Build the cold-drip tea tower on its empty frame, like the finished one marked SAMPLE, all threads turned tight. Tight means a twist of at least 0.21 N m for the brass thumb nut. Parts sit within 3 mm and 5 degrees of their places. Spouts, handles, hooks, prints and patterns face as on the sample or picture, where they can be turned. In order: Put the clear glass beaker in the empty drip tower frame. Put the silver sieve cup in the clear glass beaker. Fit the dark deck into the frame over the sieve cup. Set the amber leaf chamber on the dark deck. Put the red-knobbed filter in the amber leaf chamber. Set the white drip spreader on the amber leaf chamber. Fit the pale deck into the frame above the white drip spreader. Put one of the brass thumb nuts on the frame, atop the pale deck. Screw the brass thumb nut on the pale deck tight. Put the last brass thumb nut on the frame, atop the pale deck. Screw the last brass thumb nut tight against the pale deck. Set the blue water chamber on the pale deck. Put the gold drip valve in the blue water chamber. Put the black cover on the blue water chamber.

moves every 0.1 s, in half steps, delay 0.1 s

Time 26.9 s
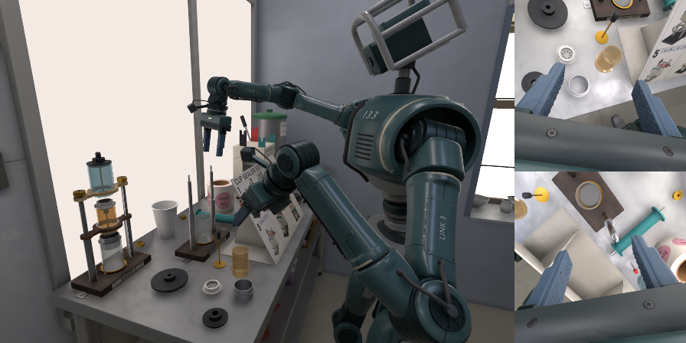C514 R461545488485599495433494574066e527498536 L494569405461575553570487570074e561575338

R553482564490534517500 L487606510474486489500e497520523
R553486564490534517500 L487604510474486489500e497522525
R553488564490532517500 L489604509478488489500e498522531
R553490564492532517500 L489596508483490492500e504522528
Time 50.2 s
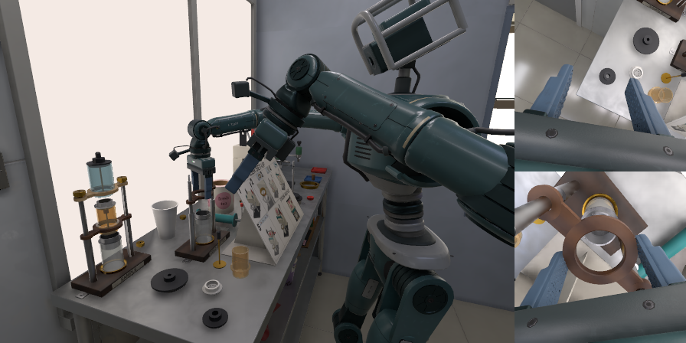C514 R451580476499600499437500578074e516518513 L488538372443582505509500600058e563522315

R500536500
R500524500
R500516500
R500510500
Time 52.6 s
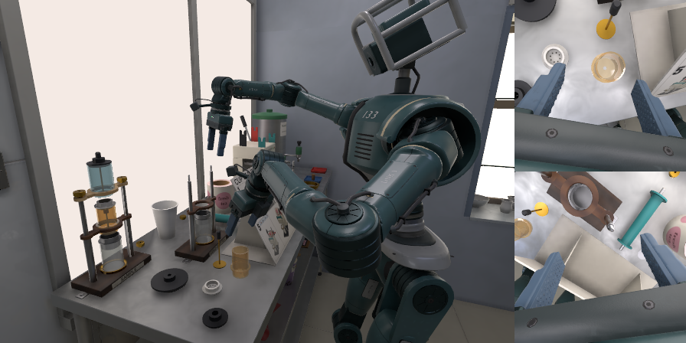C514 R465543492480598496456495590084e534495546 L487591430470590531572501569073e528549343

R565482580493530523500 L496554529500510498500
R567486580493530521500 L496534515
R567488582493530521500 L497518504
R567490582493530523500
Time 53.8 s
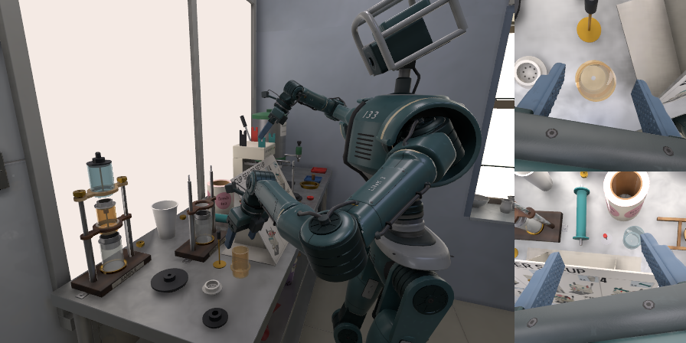C514 R501538536443582504508500600084e586514581 L486601435473591533577500564073e527553347

R500500500
hold
L500502500
L502512500
L502526498
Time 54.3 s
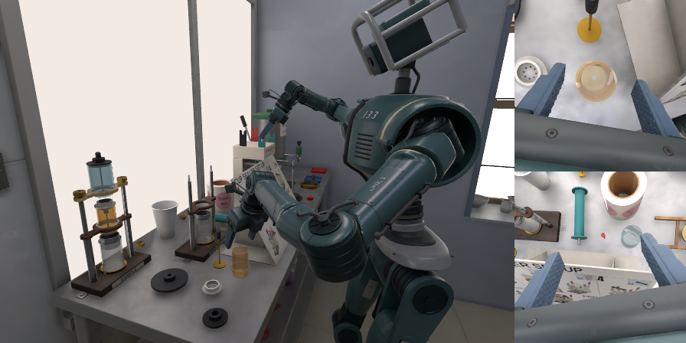C514 R501538537443582505508500600084e587514581 L486601435473591533577500564073e527553347

L502540498
L500548498
L502542498
L500528498
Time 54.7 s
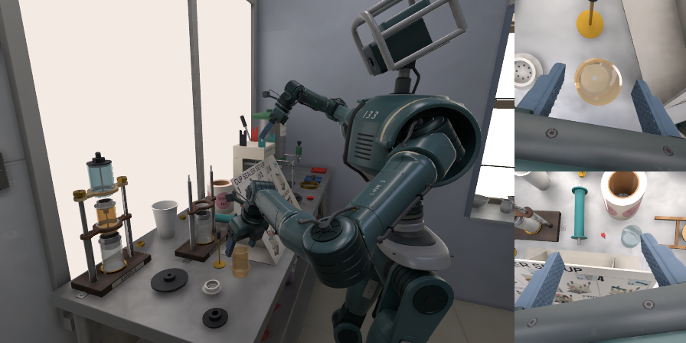C514 R501538537443582505508500600084e587514581 L486609435473591533576500564073e529556347

L500512500
L500504500
hold
L500500500500500500471
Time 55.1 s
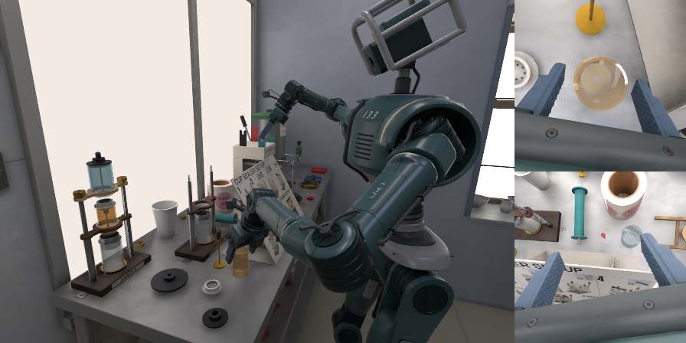C514 R501538537443582505508500600084e587514581 L486612435473591533577500564073e529558347

hold
hold
hold
hold
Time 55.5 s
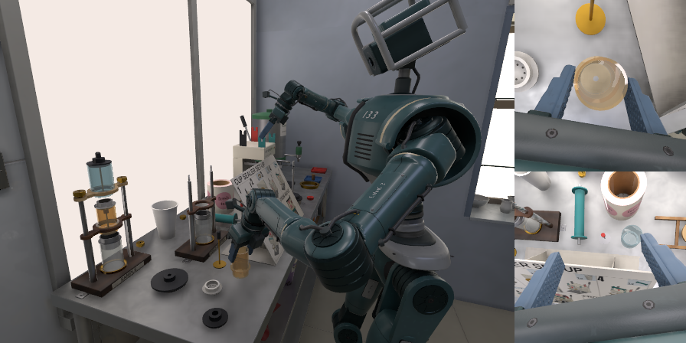C514 R501538537443582505508500600084e587514581 L486612435473591533577500564049e529558347

hold
hold
L500500500500500500494
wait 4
L500486500
L500470500
L498446500
L500428500
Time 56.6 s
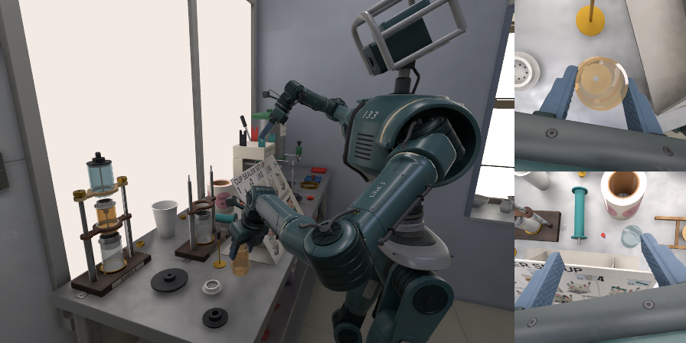C514 R501538537443582505508500600084e587514581 L486608435473591533577500564048e529556347

L500406500
L500394500e479452497
L500390500e476448501
L500390500
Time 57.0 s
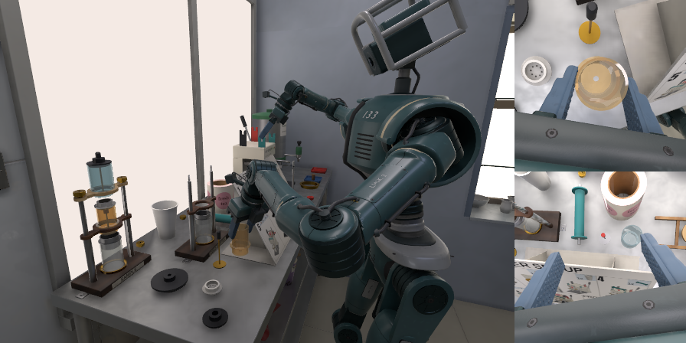C514 R501538537443582505508500600084e587514581 L486588435473591533577500564048e525546346

L500388502
R500500500 L500388502
L502390502
L500390502
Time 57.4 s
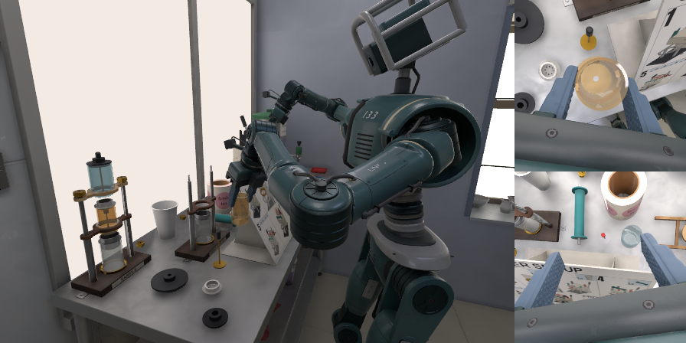C514 R501538537443582505508500600084e587514581 L486568435473591532577500564048e521539347

L493392509500496500500
L483398520500490500500
L467412541500482500500
L453430559500476500500
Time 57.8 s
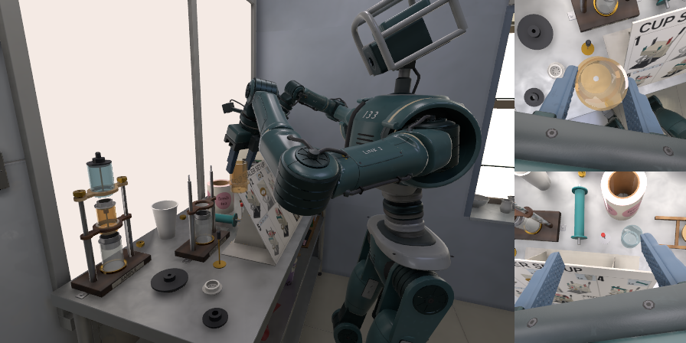C514 R501538537443582505508500600084e587514581 L485545437472591531574500567048e515528353

L441456574500474500500
L436480581500474500500
L434506583500474502500
L434526583500474502500
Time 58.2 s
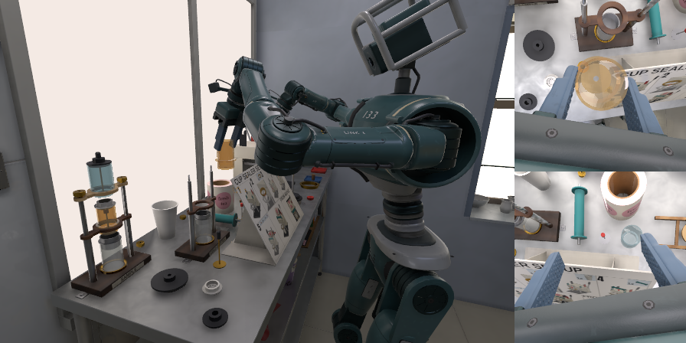C514 R501538537443582505508500600084e587514581 L473535451468591525561500579048e508518372

L437548577502474502500
L445564570502474502500
L455582554500476502500
L465594541500478502500
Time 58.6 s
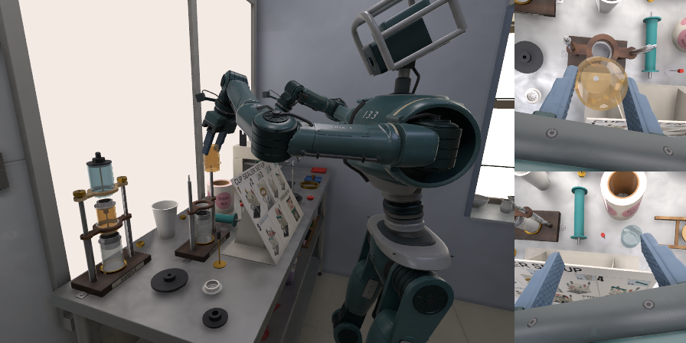C514 R501538537443582505508500600084e587514581 L461543467463591519545500589048e506519390

L479600523500484502500
L489594509
L496570503502498500500
L500544500
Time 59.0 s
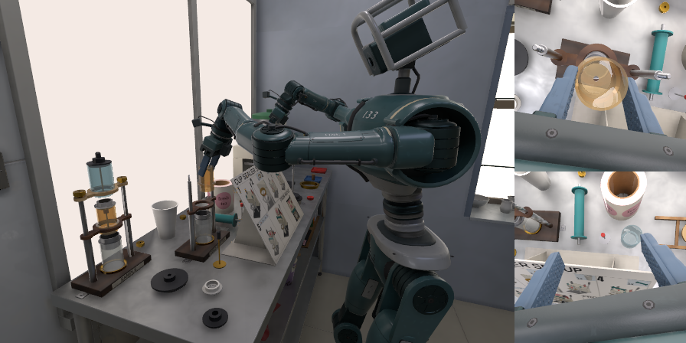C514 R501538537443582505508500600084e587514581 L456562473460591514535501594048e507527397

L502520498500500500500
hold
L500500500
hold
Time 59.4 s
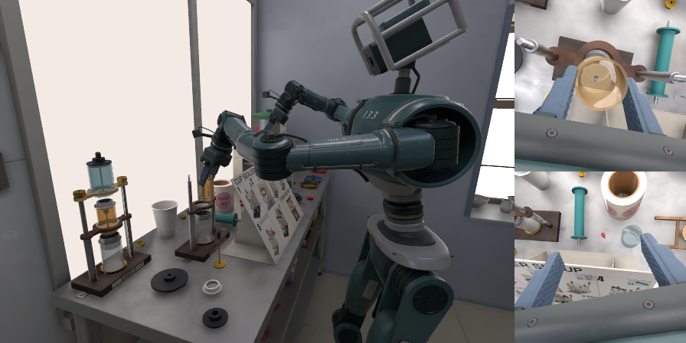C514 R501538537443582505508500600084e587514581 L456568473460591515534500594048e507530397

L498500502
L491502505
L483504508
L479512509
L481518509
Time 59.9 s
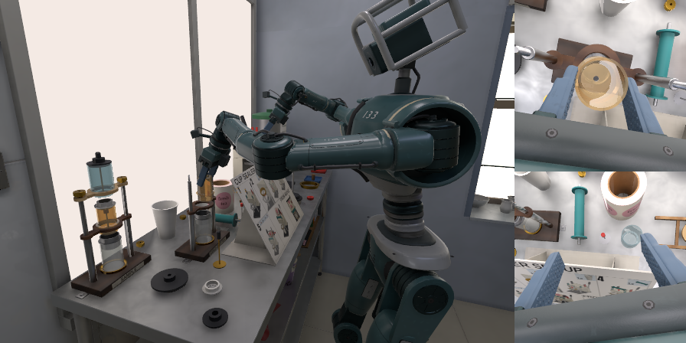C514 R501538537443582505508500600084e587515581 L453569474460591515534500594048e507530400

L489518506
L496514503
L500512500
L500512500
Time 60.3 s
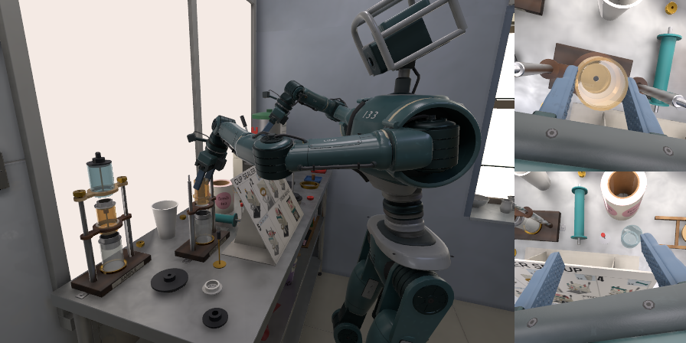C514 R501538537443582505508500600084e587515581 L451572475460591515535500594048e507531401

L500516500
L500518500
L500522500
L500522500
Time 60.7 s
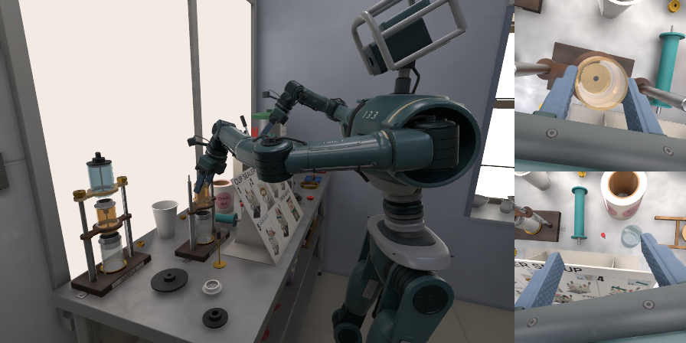C514 R501538537443582505508500600084e587515581 L451576475460591515535500594048e508533401

L500516500
L500508500
hold
hold
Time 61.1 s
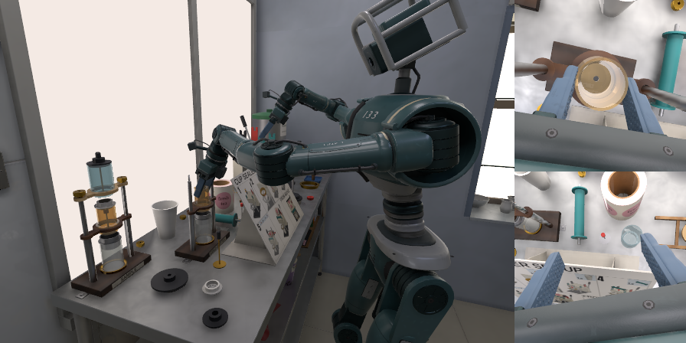C514 R501538537443582505508500600084e587514581 L451579476460590515534500594048e508534401

R492512499500498498500 L500504498500500500490
R484526498501498494500 L500502498500500500510
R471544498502494486500e471482496 L500502498500500500509
R465558497501490476500 L500500500
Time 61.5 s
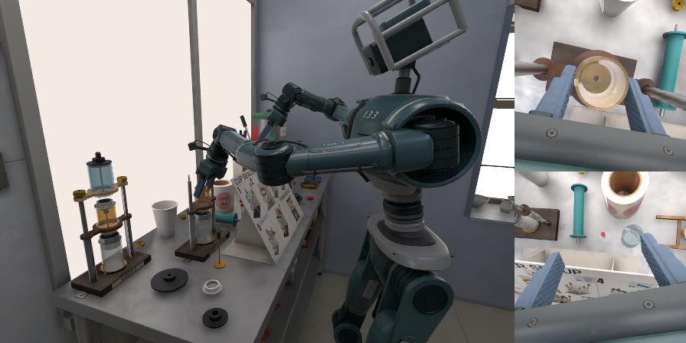C514 R499542537445584504507499600084e586514581 L451579475460590514534500594057e508534401

R461568495500488468500 L500488500
R461574495501486464500 L500474502
R461574495503484465500 L500458500
R463574497503486465460 L500448500
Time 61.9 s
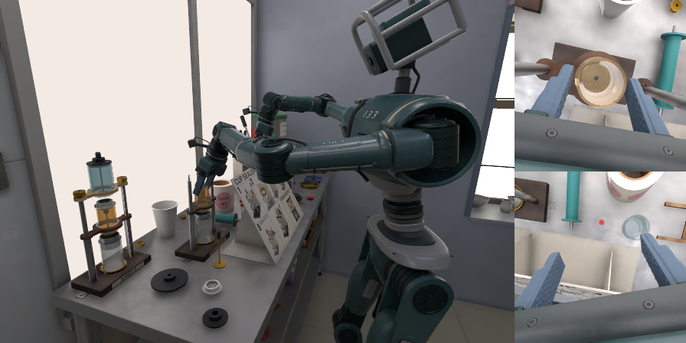C514 R490558536469595500495498600084e569509576 L451574475460590515535500594057e507532401

R465574497501486464460 L500430498
R465574497502486466460e416500459 L503416496
R469576498502488469468e426506459 L509410477500498500500
R476580499501490476500e439516464 L518414451500496502500
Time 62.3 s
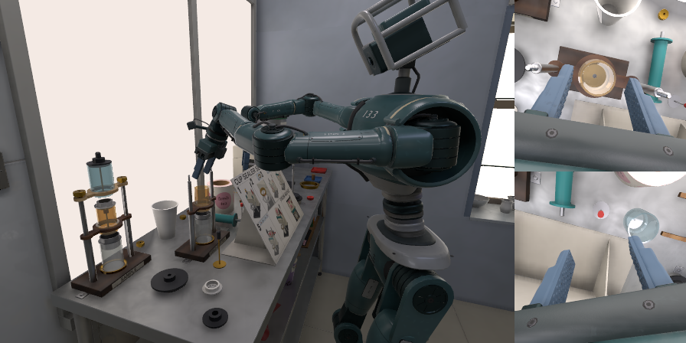C514 R483572535492600500486499599055e556508571 L452560475459590515535500594057e507526401

R488590498500494488500 L523428428501494504500
R496598499 L529444413501492504500
R500600500 L532456407501492504500
R500592500 L536466403501492504500
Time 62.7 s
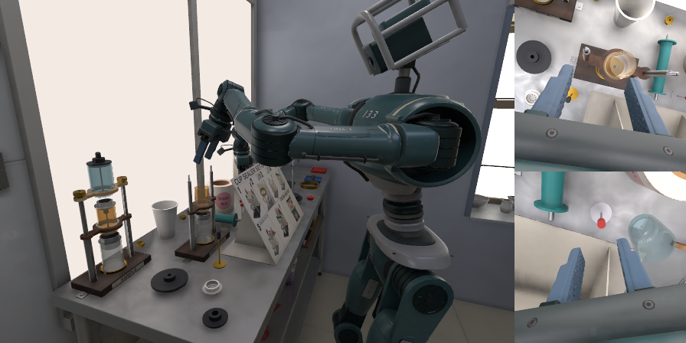C514 R481591535500600500482500598037e546514565 L457546459456589513530501595057e506520387

R500570498500500500500 L535474399501492504500
R500544500 L535480397501490504500
R500520500 L537486396501490504500
L537490396501492504500
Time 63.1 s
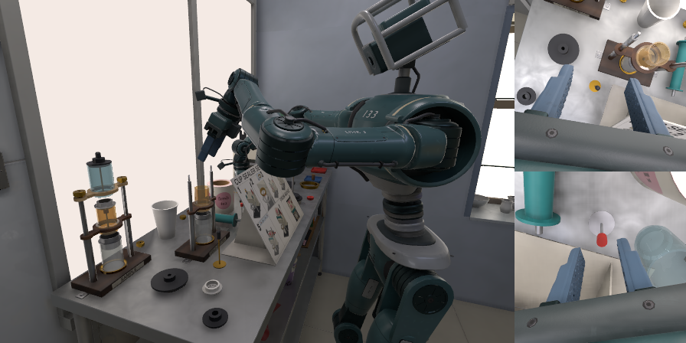C514 R481605535501600500482500598037e543521563 L464540438452587511524501597057e510519367

L537492396501492504500
L537494396501492504500
L537496396501492504500
L537498396501492504500
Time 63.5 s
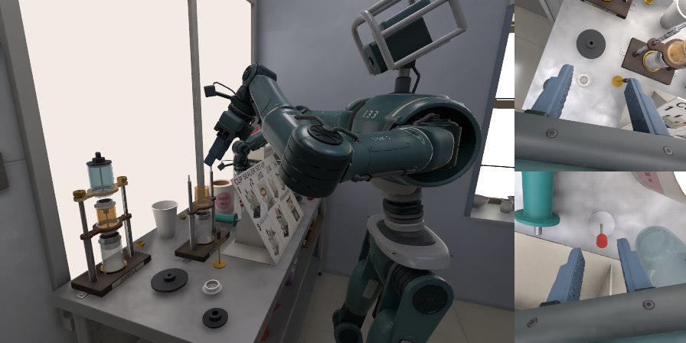C514 R481605535500600500482500598037e543521563 L473538414448585509518501598057e522521343

L537498396501492504500
L537498396501490504500
L537502396501490504500
L537502398501492504500
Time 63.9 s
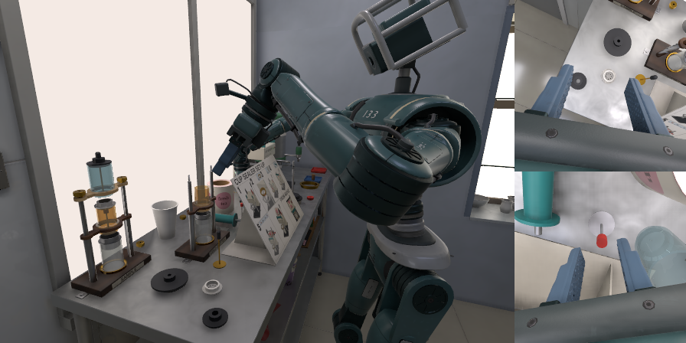C514 R481605535500600500482500598037e543521563 L480538395445583506512500599057e534523330

L534504405501494504500
L529504415
L522504439
L515502462
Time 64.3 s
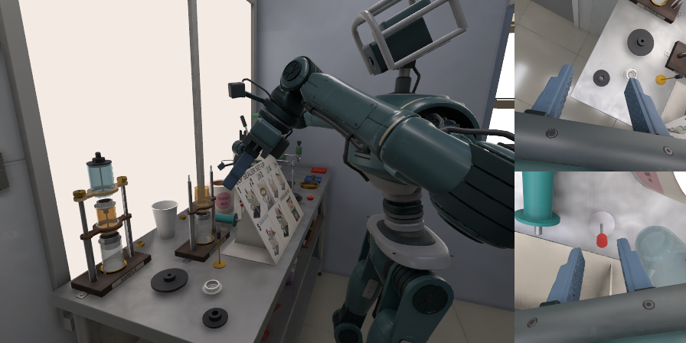C514 R481605535500600500482500598037e543521563 L487538376443582505509500600057e556522317

L506500483
hold
hold
hold
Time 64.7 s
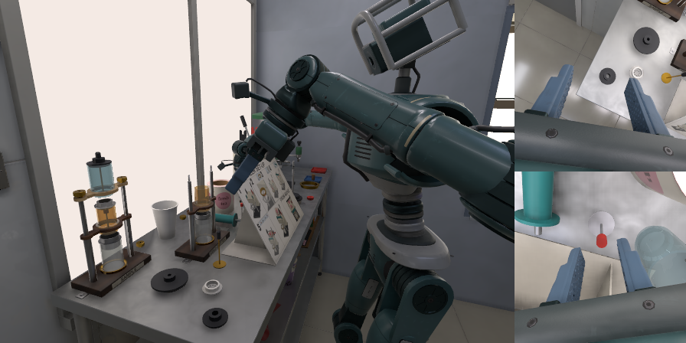C514 R481605535500600500482500598037e543521563 L488538372443582505509500600057e563521315

R500508500 L500500500
R500518502
R500526502
R500528502
